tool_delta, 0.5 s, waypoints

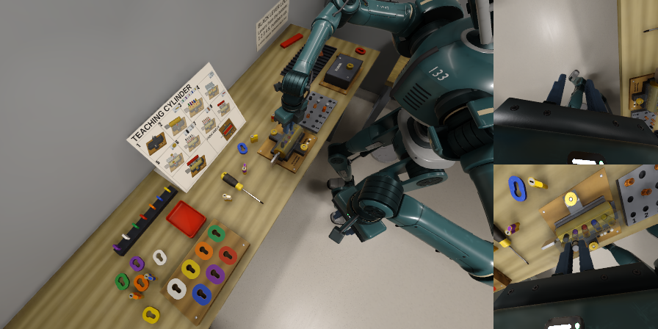R 106 670 497, 0 100 0, 76 0 65, 12. L 215 607 136, 0 100 0, -44 0 90, 36. Base. Camera 823, -6 88 47, 100 7 0

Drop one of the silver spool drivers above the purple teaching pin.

R501500505500500500488 L500500500 B500500500
